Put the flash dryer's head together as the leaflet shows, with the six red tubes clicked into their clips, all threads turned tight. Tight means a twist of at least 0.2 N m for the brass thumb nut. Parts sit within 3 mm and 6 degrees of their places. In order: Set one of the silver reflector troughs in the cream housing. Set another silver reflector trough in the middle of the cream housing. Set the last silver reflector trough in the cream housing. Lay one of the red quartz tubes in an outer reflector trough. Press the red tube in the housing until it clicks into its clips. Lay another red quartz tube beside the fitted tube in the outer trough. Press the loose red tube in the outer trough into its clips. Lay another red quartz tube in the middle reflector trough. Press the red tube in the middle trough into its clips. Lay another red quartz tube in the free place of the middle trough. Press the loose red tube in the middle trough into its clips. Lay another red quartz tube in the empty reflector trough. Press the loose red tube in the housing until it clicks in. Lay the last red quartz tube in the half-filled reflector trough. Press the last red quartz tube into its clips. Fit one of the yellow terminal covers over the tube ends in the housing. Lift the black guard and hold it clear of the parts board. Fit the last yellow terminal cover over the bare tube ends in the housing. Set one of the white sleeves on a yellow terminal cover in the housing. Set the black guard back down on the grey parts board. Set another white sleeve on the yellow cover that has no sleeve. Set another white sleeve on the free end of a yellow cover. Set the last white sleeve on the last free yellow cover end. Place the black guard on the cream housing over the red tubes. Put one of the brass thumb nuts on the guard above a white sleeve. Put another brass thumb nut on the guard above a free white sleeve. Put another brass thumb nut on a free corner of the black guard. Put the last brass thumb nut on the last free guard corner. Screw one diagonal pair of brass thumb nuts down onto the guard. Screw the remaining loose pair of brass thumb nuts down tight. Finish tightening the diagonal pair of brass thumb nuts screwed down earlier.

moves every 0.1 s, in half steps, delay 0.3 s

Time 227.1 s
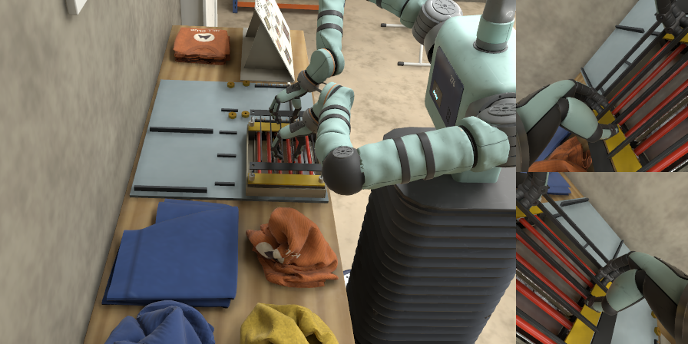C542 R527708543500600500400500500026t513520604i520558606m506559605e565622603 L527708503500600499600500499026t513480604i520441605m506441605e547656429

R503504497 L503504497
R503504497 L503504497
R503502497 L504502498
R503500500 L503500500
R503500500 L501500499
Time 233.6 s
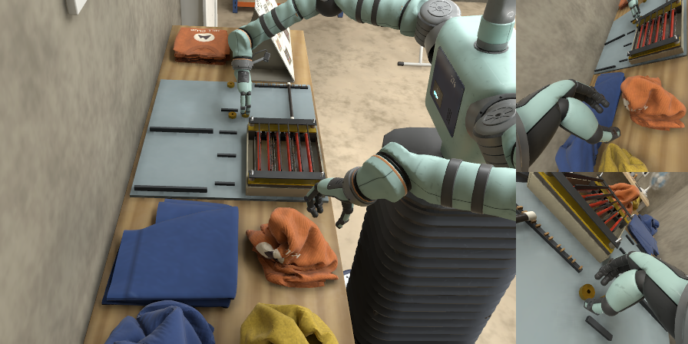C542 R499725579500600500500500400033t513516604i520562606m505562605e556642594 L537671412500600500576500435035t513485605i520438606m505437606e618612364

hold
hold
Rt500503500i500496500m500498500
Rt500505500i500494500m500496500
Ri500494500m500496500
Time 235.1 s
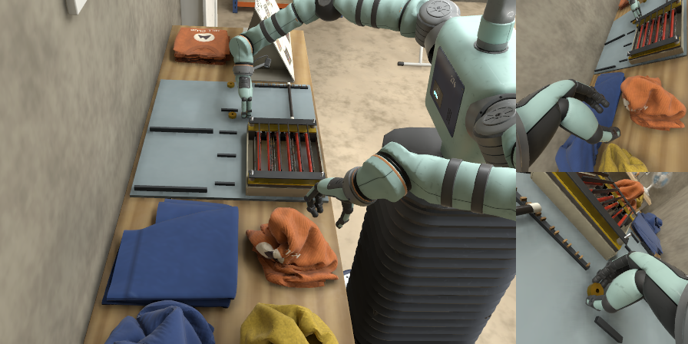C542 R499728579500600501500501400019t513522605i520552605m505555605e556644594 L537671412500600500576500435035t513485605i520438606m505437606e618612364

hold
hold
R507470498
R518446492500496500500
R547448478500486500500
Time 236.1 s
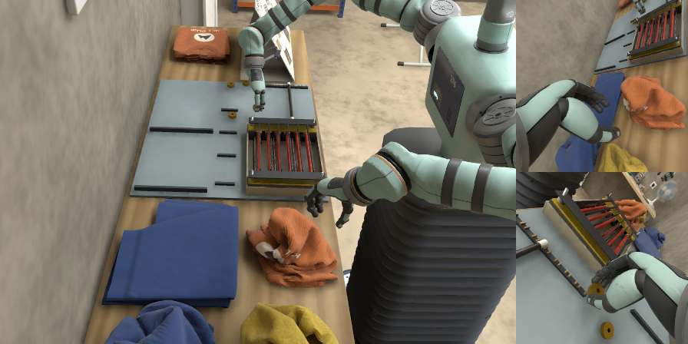C542 R510718574499600501512501401016t512524604i521551605m506555605e561631601 L537671412500600501576500435035t513485605i520438606m505437606e618612364

R588468456500474497500e529472519 Le497498500
R588468456500474497500e529480519
R588472459499472499500t504519494
R581474460499474499500
R558494470500482497500
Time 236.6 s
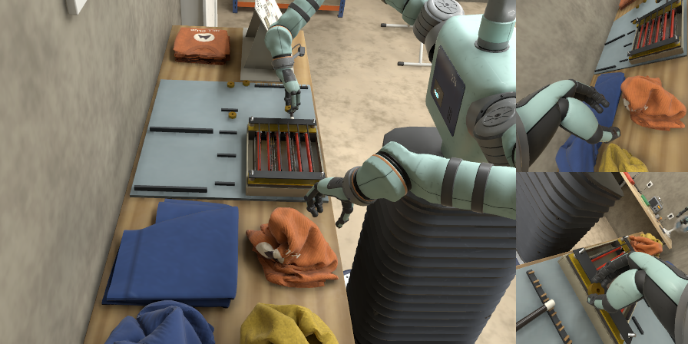C542 R534710561499600501535501406016t512524604i521551605m506555605e571618608 L537671412500600500576500435035t513485605i520438606m505437606e618611364

R533514485
R515514495499496499500
R506504500499498499500
hold
hold
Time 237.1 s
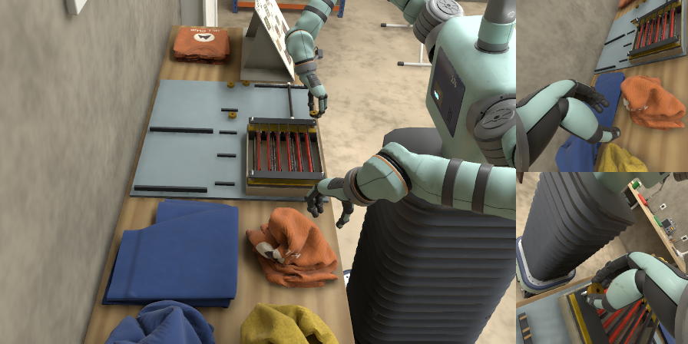C542 R549708554500600500549500413016t513524604i521551605m506554604e574616610 L537671412500600501576500435035t513485605i520438606m505437606e618612364

hold
R503500500
R503504503
R503506503
R501504501
R503502500
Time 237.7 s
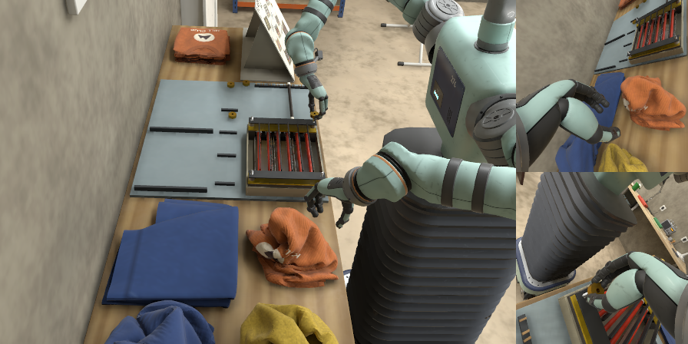C542 R550709553500600500550500413016t513524604i521551605m506554604e574617610 L537671412500600500576500435035t513485605i520438606m505437606e618612364

R503502500
R503502500
R501502501
R501504501
R501506499
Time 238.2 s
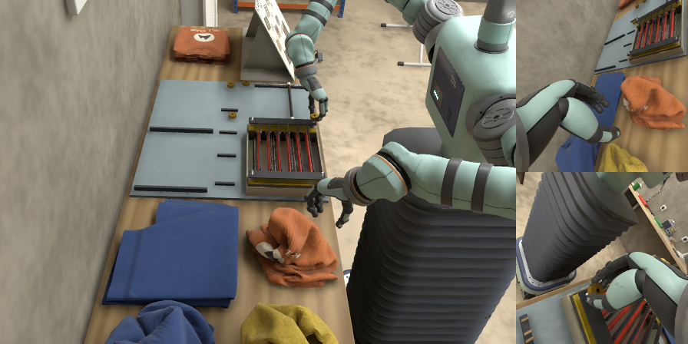C542 R550711554500600500550500413016t513524604i521551605m506554604e573617609 L537671412500600500576500435035t513485605i520438606m505437606e618612364

hold
R503498500
hold
hold
Rt501510498i499495499m499496499
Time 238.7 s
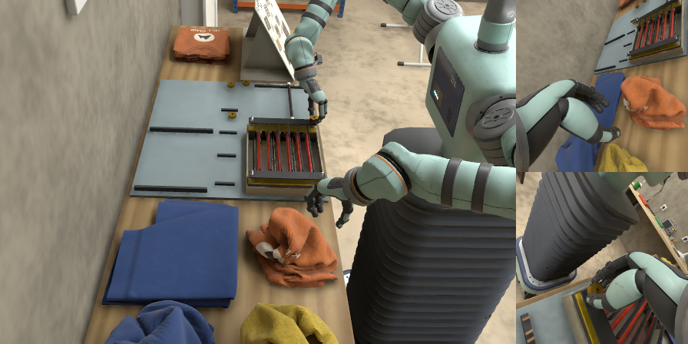C542 R550712554500600500550500413016t514523604i521551605m506554604e573618609 L537670412500600500576500435035t513485605i520438606m505437606e618612364

Rt500501500i500500501m500500501
Rt500499500i500501500m500501500
Rt500499499i500502499m500502499
Rt500499499i500502499m500502499
Rt500498500i500503500m500503500
Rt500495500i500509500m500506501
Ri499508500m500504501
Rt500498500
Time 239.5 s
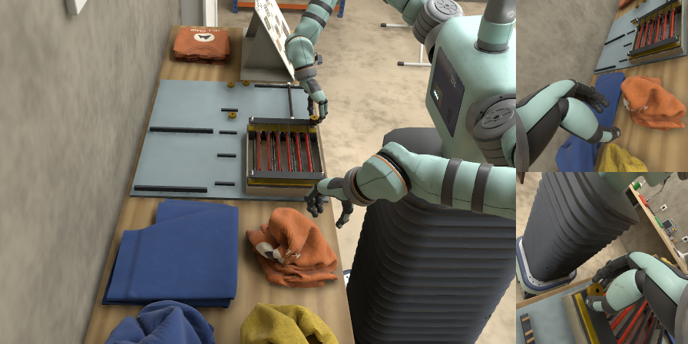C542 R550712554500600500550500413022t513520604i521553605m506556604e573618609 L537671412500600500576500435035t513485605i520438606m505437606e618612364

Rm500501500
hold
hold
R494474503500502500500m500501500
R489456506500508500500
R479468511500520500500
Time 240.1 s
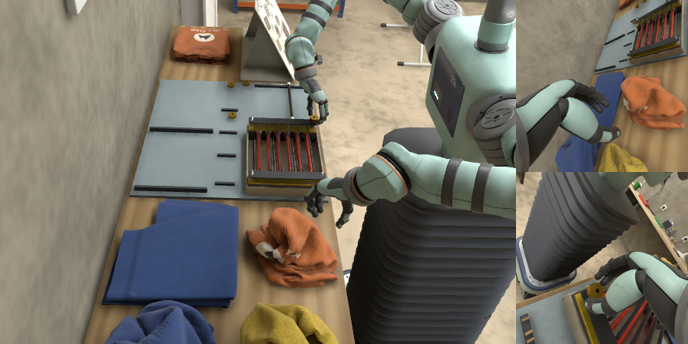C542 R550712554500600500550500413032t513517604i520562605m506561605e573618609 L537671412500600500576500435035t513485605i520438606m505437606e618612364

R469492515500532500500
R462504517500536500500
R458508518501538501500
R457508520501538501500
R458506518499538501500
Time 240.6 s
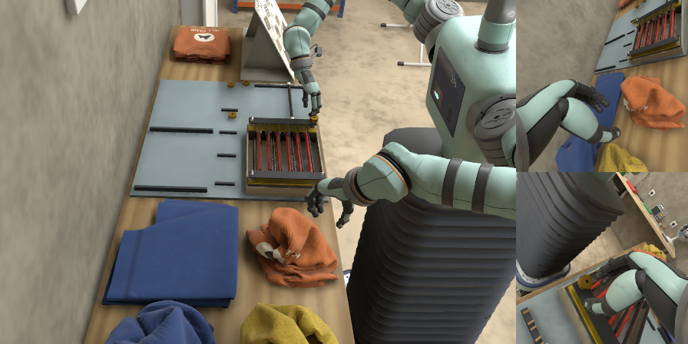C542 R544707556500600500534500406033t513517604i520562605m506562605e576616611 L537671412500600501576500435035t513485605i520438606m505437606e618612364

R458506518499538501500
R458506518501538501500
R460506520501538501500
R460506520499538501500
R458506518499538501500
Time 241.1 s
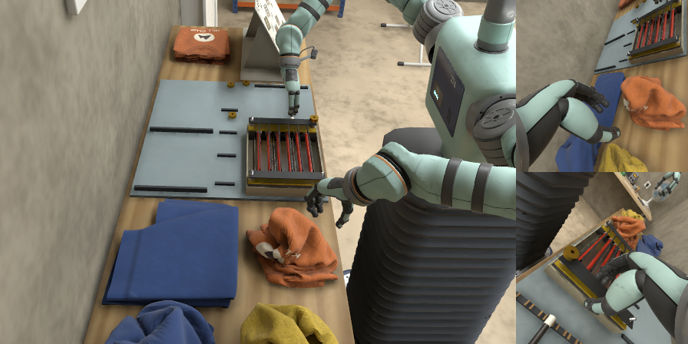C542 R531710561501600500498500400033t513517604i520562605m506562605e577619613 L537671412500600500576500435035t513485605i520438606m505437606e618612364

R458506518501536501500
R458506518501536501500
R458506518501538501500
R458506518500538500500
R458506518499538501500
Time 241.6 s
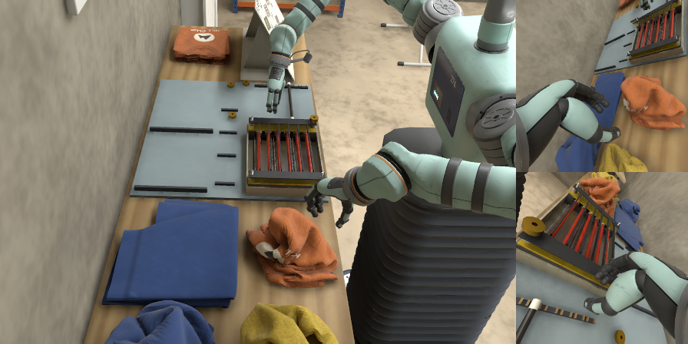C542 R519712566501600500463500407033t513517604i520562605m506562605e576620612 L537671412500600500576500435035t513485605i520438606m505437606e618612364

R458506518500538503500
R458506518501538501500
R458506518501538501500
R458506518501538501500
R458506518501538501500
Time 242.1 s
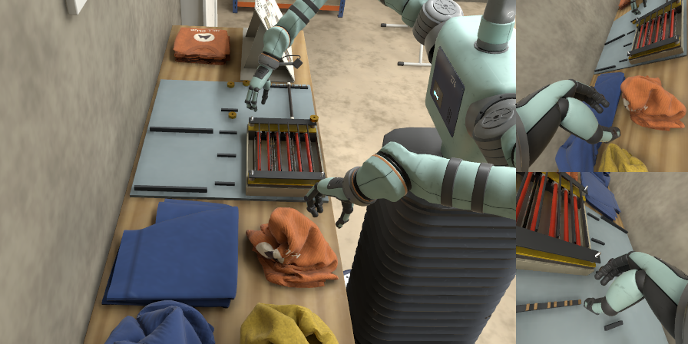C542 R506715572501600500430500429033t513517604i520562605m506562605e571621608 L537671412500600500576500435035t513485605i520438606m505437606e618612364

R458506518501538501500
R458506518501538501500
R461506518501536501500
R467504515501530501500
R476500511500520500500
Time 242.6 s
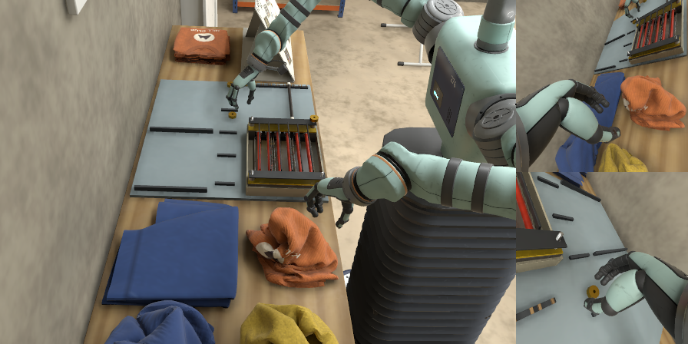C542 R495717577500600500411500455033t513517604i520562605m506562605e565621602 L537671412500600500576500435035t513485605i520438606m505437606e618612364

R489498506500510500500
R500498503501504501500
hold
R503498500
R501500499
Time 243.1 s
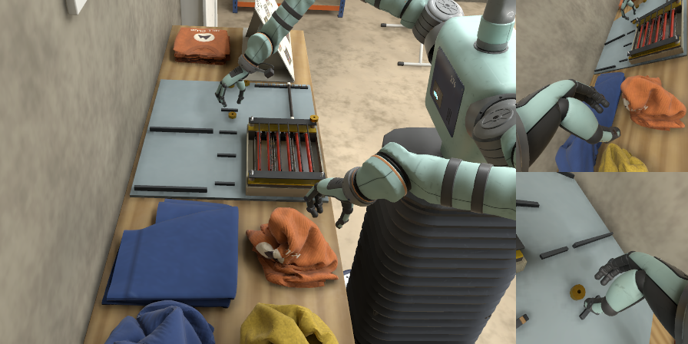C542 R488718580500600500403500474033t513517604i520562605m506562605e559620595 L537671412500600500576500435035t513485605i520438606m505437606e618612364

R503514494499500501500
R505528488
R507530490
R505526494
R503522497
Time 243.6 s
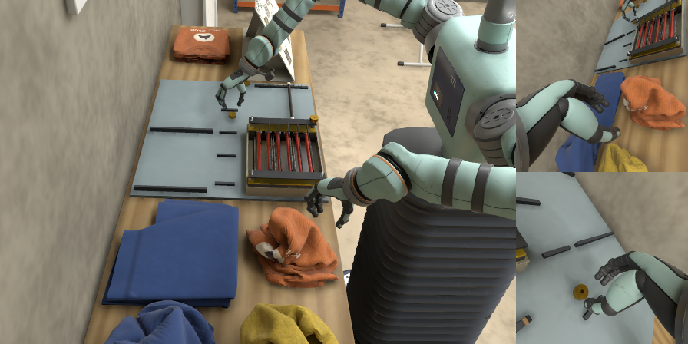C542 R488721579500600500403500475033t513517604i520562605m506562605e558622595 L537671412500600500576500435035t513485605i520438606m505437606e618612364

R503518500
R503508500
hold
R503498500
Rt500505500i500495500m500495500
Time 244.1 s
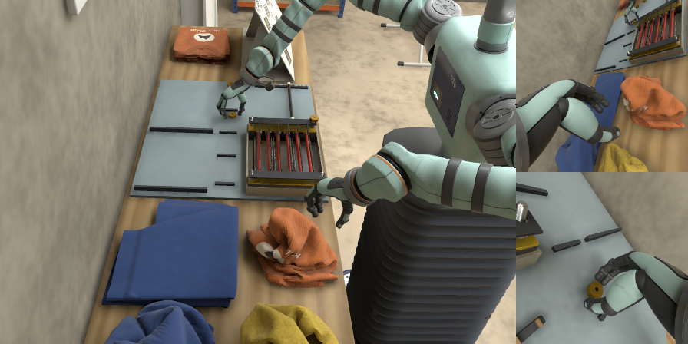C542 R489728577500600500403500475033t513517604i520562605m506562605e557628595 L537671412500600500576500435035t513485605i520438606m505437606e618612364

hold
Ri500495500m500495500
Rt499504500i500495500m500495500
Rt499504500i500495500m500495500
Rt500499500i500495500m500497500
Rt501504499i499498499
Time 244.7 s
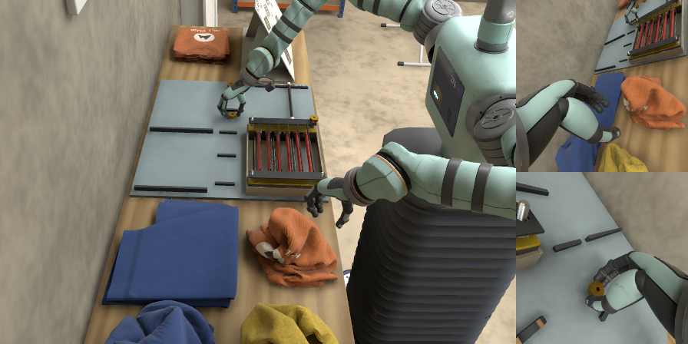C542 R489728577500600500403500474023t513521604i520557605m506557605e557628595 L537671412500600500576500435035t513485605i520438606m505437606e618612364

Rt501512497i499496498m499496498
Rt502520494i498493498m499493497
Rt502519494i499492498
Rt502519494i498490497m500491496
Ri498489496
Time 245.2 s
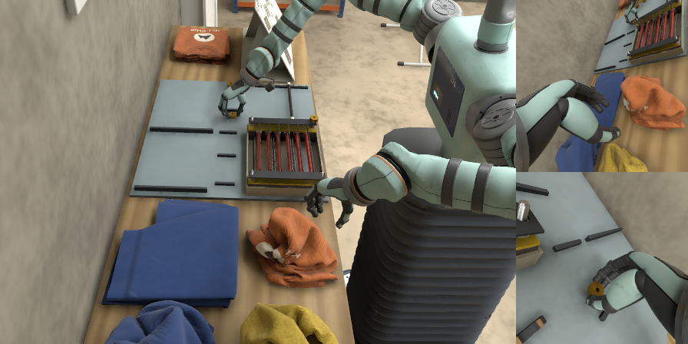C542 R489728577500600500403500474019t513523604i520554605m505554605e557628595 L537671412500600500576500435035t513485605i520438606m505437606e618612364

Rt501517495
Rt501518494
hold
R501478501
R503444500
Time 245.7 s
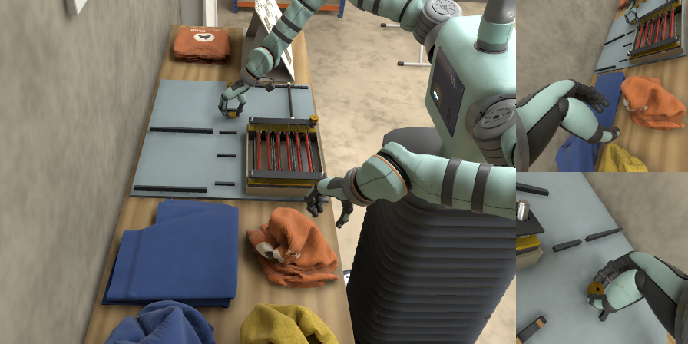C542 R489728577500600500403500474018t513523604i520554605m505554605e557628595 L537671412500600500576500435035t513485605i520438606m505437606e618612364

R505428494
R514436485
R518446478
R518450475
R531460458499496499500e517470508
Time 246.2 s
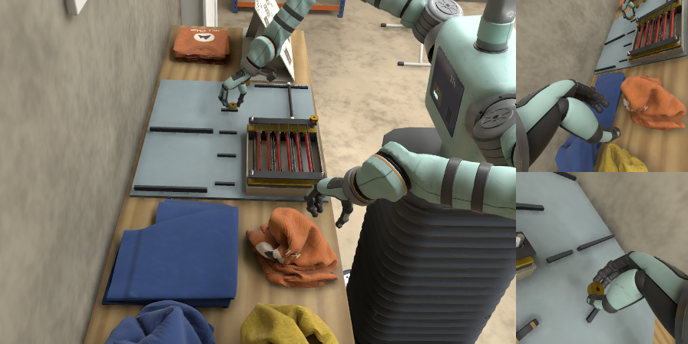C542 R489718576499600500403499474018t512523604i520554605m505554605e558620594 L537671412500600500576500435035t513485605i520438606m505437606e618612364

R550474432500492497500
R566482414501490499500
R569486411500490500500e512502517
R568488410499490499500e508516518
R565490413499492499500e500520511
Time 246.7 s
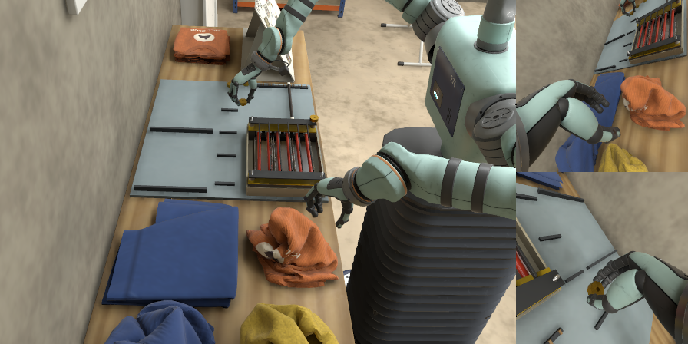C542 R498708563500600500404500471018t512523604i520554605m505554605e562609594 L537671412500600500576500435035t513485605i520438606m505437606e618612364

R565490413499492499500e490516496
R563488411499492499500e481504479
R566488411500492500500
R566488411500492500500
R566488411499492499500
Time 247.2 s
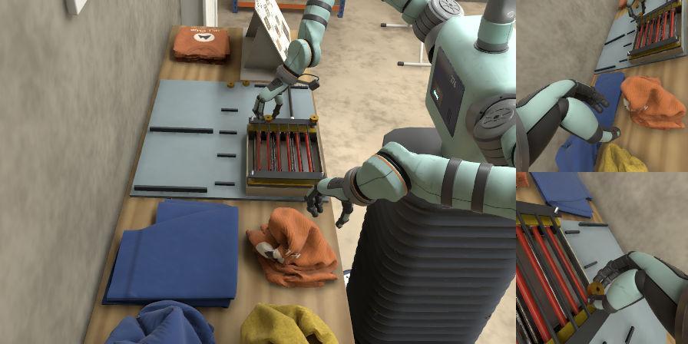C542 R516705539500600500407500463018t512523604i520554605m505554605e564612598 L537670412500600500576500435035t513485605i520438606m505437606e618612364

R565490413499492499500e464500439
R565488413500492500500e462500426
R565488413500490500500e466500416
R565492413497490500500e469502413
R565506416499492499500e470516409
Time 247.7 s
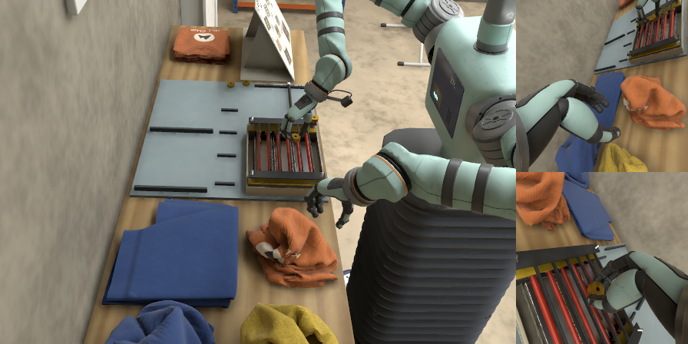C542 R534703514500600501410500456018t512524604i520554605m505554605e555612585 L537671412500600500576500435035t513485605i520438606m505437606e618612364

R546518439500494500500e477526424
R524538471e483542454
R510532493
R504512501
hold
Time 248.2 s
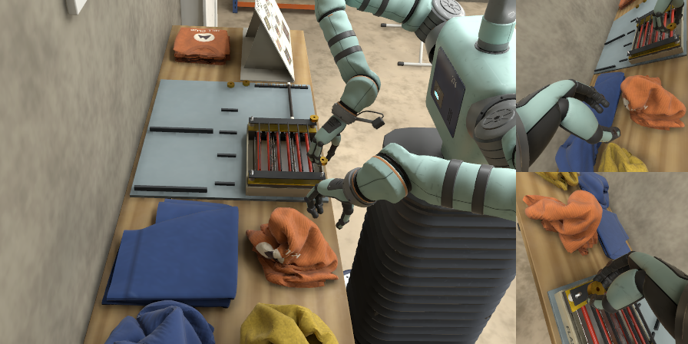C542 R548705494500600501413500450018t512524604i520554605m505554605e547615561 L537671412500600501576500435035t513485605i520438606m505437606e618612364

hold
hold
R501500501497500500500
R502504504496500499500
R503506506
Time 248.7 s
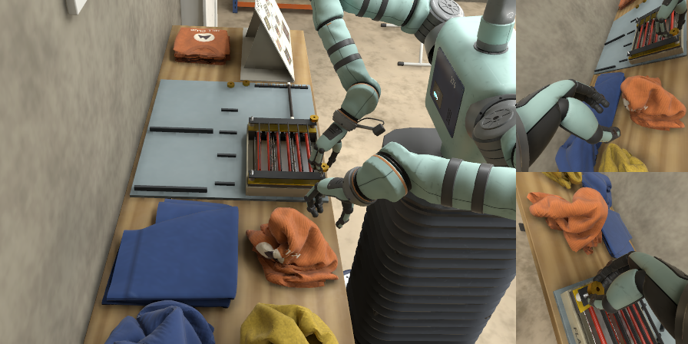C542 R549709493500600501413500450018t512524604i520554605m505554605e546619559 L537671412500600501576500435035t513485605i520438606m505437606e618612364

R502506504i499491497m500492497
R501504501499500501500
R501502501
R503502503
R503502503
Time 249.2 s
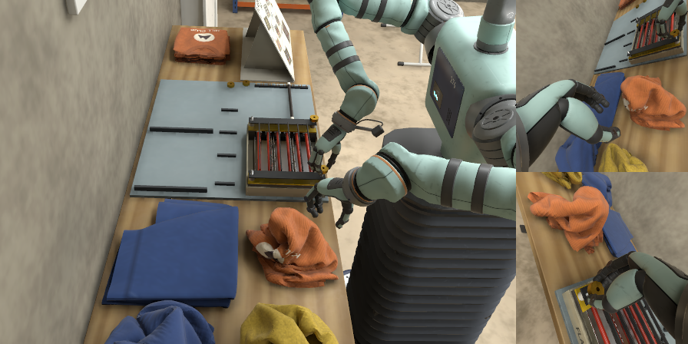C542 R549710494500600499413500450018t512524604i520554605m506554605e545622561 L537671412500600501576500435035t513485605i520438606m505437606e618612364

R501504501
R501506501
R501504501
hold
hold
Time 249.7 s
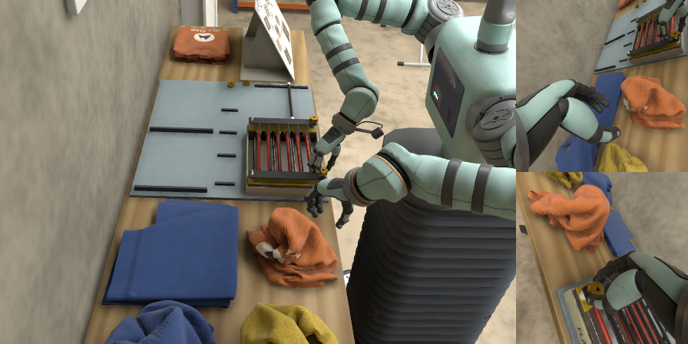C542 R549712494500600498413499450018t512524604i520554605m506554605e545624561 L537671412500600501576500435035t513485605i520438606m505437606e618612364

hold
Rt502512496i499494498m499495498
Rt500503500i500499500m500499500
Rt500499500i500501500m500501500
Rt500499500i500502500m501502500
Rt500499500i500502500m500502500
Rt500498500i500503500m500503500
Rt501496500i500505500m500505500
hold
Ri500503500m500503500
hold
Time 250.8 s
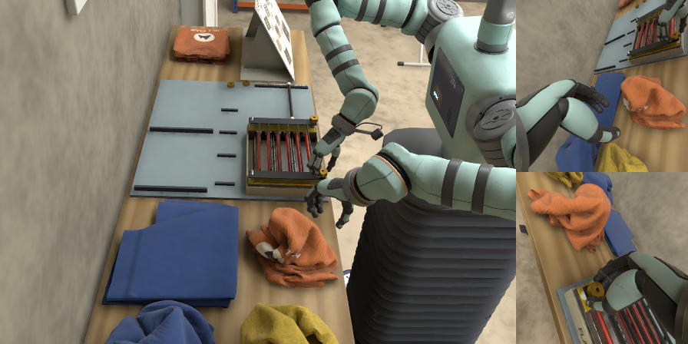C542 R549713494500600498413499450024t512520605i520556605m506557605e545624561 L537671412500600501576500435035t513485605i520438606m505437606e618612364

Ri500501500
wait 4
R503498503
hold
R502498504
hold
hold
R499472510500502500500i500501500m500501500
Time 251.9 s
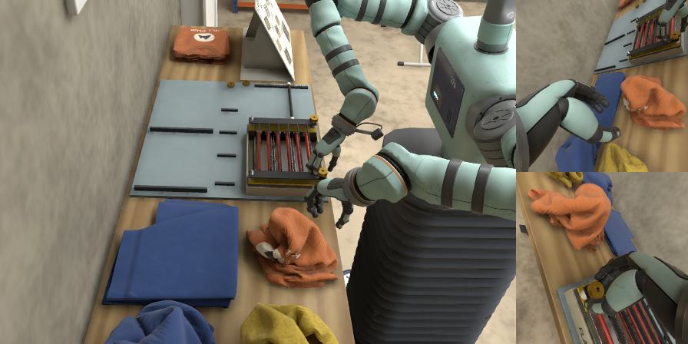C542 R549713494500600498413499450032t513517604i520561605m506561605e545624561 L537671412500600501576500435035t513485605i520438606m505437606e618612364

R491452524500506500500
R476466555500512500500e519462550
R463492583500518500500e523484576
R457504599500522500500e527492585
R455506601500522500500
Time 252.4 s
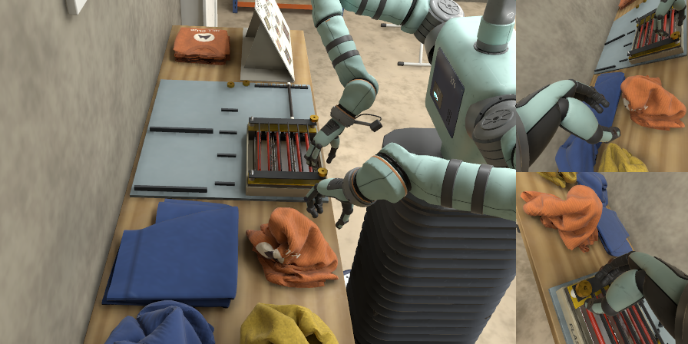C542 R546707500500600498411499454033t513517604i520562605m506562605e547618568 L537671412500600501576500435035t513485605i520438606m505437606e618612364

R455504598501522501500
R457502596503524500500
R460504596503524500500e539492561
R458504598501522501500e542494555
R457502599500522500500
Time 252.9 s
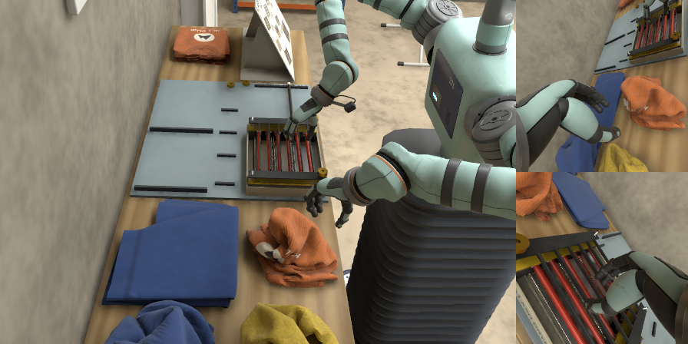C542 R535708524500600498404499472033t513517604i520562605m506562605e554617587 L537671412500600501576500435035t513485605i520438606m505437606e618612364

R457506596500522500500e544510555
R454502596501522501500e541510547
R455504598503522500500e532506533
R457504596501522501500e528506526
R458504595501522501500e526510525
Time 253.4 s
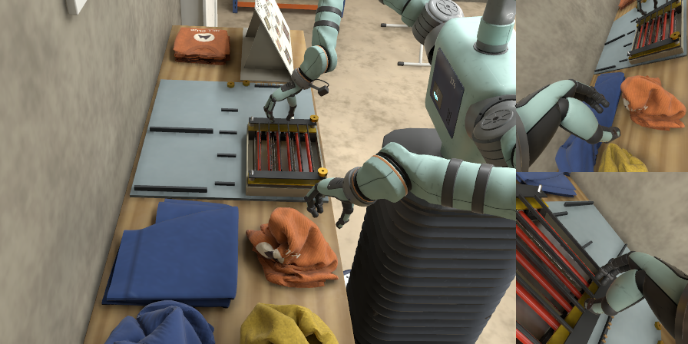C542 R521710553500600499400500495033t513517604i520562605m506562605e569617606 L537671412500600501576500435035t513485605i520438606m505437606e618612364

R457504596500524500500e520510519
R455500598501524501500
R457500596501522501500e507512510
R458504595503522500500e503520508
R458504598503522500500e493514499
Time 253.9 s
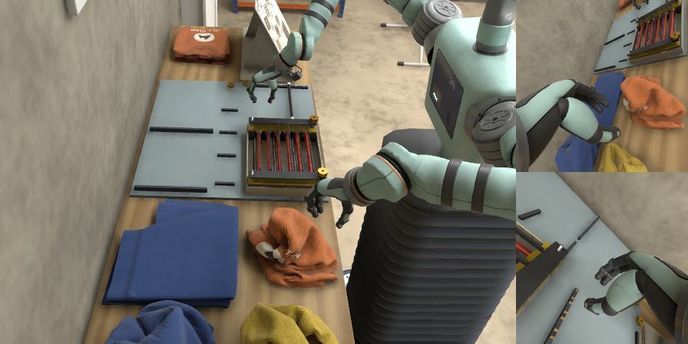C542 R510712577500600499401500514033t513517604i520562605m506562605e575619611 L537670412500600501576500435035t513485605i520438606m505437606e618612364

R458506595501522501500
R455504595501522501500
R457504596501522501500e481526491
R458504592501524501500e476534488
R462506585500522500500
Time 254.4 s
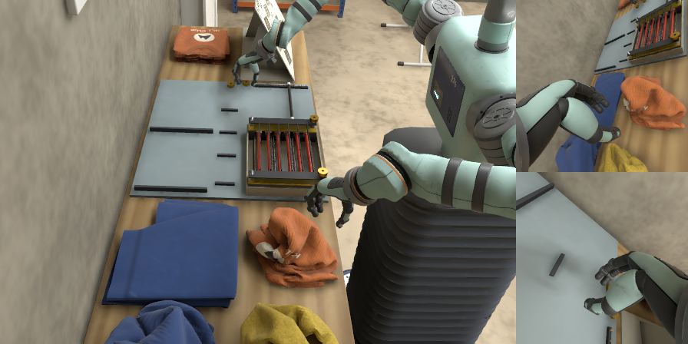C542 R498713603500600500406500534033t513517604i520562605m506562605e575622612 L537671412500600500576500435035t513485605i520438606m505437606e618612364

R474516558500514500500
R487526529503506500500
R495518512
hold
R503498497
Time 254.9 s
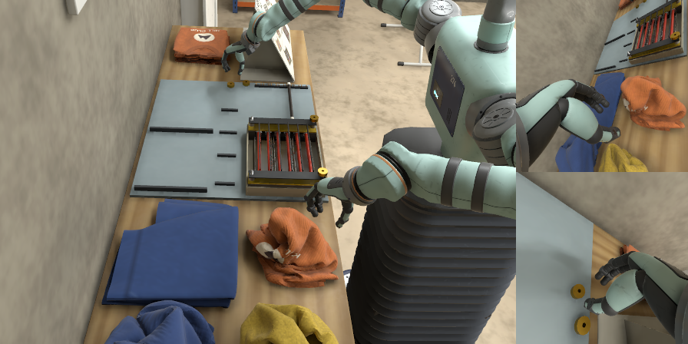C542 R488717624500600499413501550033t513517604i520562605m506562605e569630609 L537671412500600500576500435035t513485605i520438606m505437606e618612364

hold
R503500497
R498514493
R495528487499500501500
R497530486
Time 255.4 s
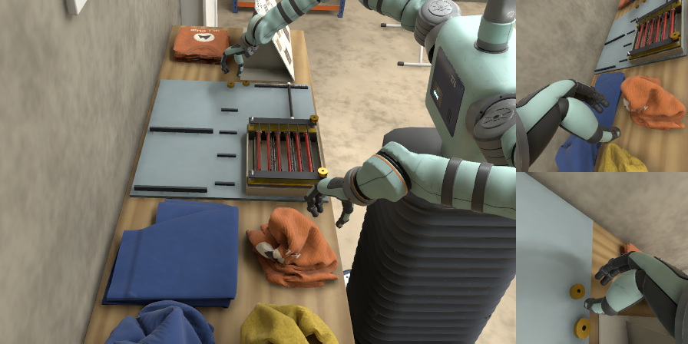C542 R487719625500600500413500550033t513517604i520562605m506562605e568632608 L537670412500600500576500435035t513485605i520438606m505437606e618612364

R500526489
R501520496
R501518499
R503510500
hold
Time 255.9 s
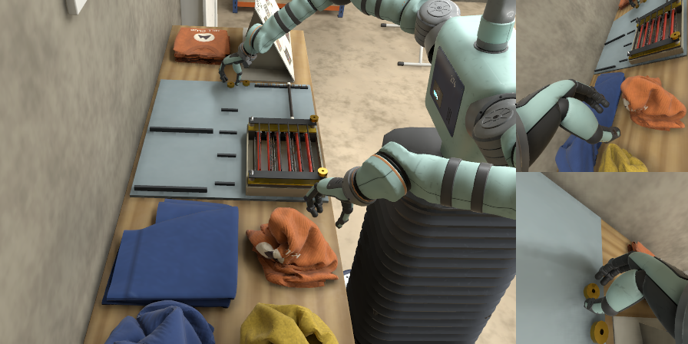C542 R486726622500600500413500550033t513517604i520562605m506562605e566637606 L537671412500600500576500435035t513485605i520438606m505437606e618612364

hold
Rt500503500i500498500m500497500
Rt500505500i500495500m500495500
Rt500505500m500495500
Rt500504500i500495500m500495500
Rt500504500i500495500m500495500
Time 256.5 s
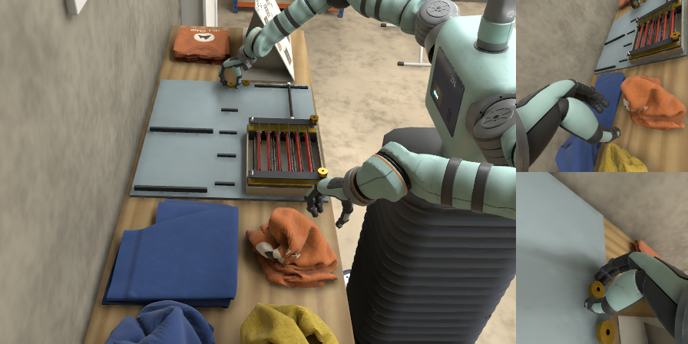C542 R486728622500600500413500550030t513518604i520561605m506561605e565639605 L537671412500600500576500435035t513485605i520438606m505437606e618612364

Rt500504500i500495500m500499500
Rt500499500i500495500m500501500
Rt500505499i499498500m500497499
Rt501512497i499496499m499493498
Ri499497498
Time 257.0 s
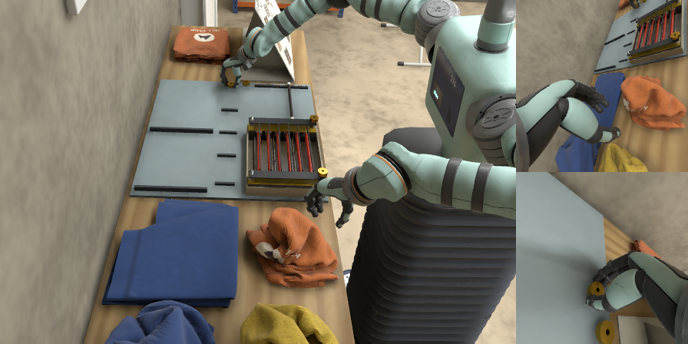C542 R486728622500600500413500550021t513522605i520555606m506556606e565639605 L537671412500600500576500435035t513485605i520438606m505437606e618612364

Rt501510497m500496498
Rt501511497i499495498m500495498
Rt501513496i499494498m500494497
Rm500493498
Ri499493498
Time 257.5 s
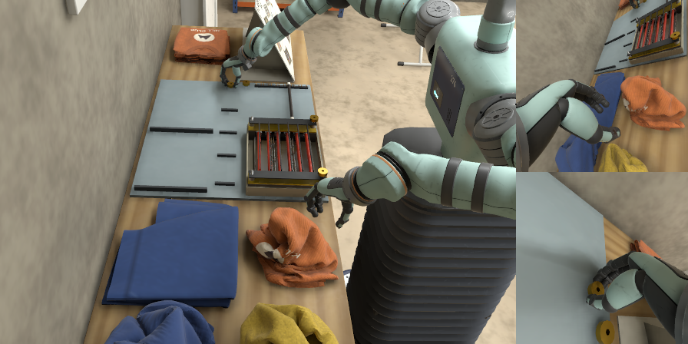C542 R486728622500600500413500550019t513523604i520555605m505555605e565639605 L537671412500600500576500435035t513485605i520438606m505437606e618612364

Rt501513496
Rt501514496
R503496497
Rm499492497
Rt501515496
